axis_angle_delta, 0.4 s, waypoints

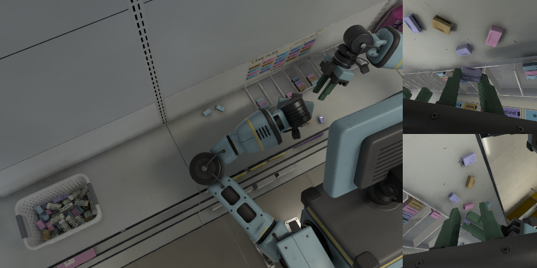R 456 -117 1107, -28 52 -81, -88 21 43, 31. L 473 -36 1070, 36 -45 -82, 64 76 -14, 28. Base. Camera 177 485 2136, 30 -16 -94, -44 -90 1

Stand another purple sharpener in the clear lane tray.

right position: -0.8 -2.4 -0.7; rotation: -0.07 -0.61 0.79 48.0
left position: 4.4 1.9 -1.2; rotation: 0.33 0.49 0.81 32.4; gripper: 2.3
base: 0.0 0.0 0.0
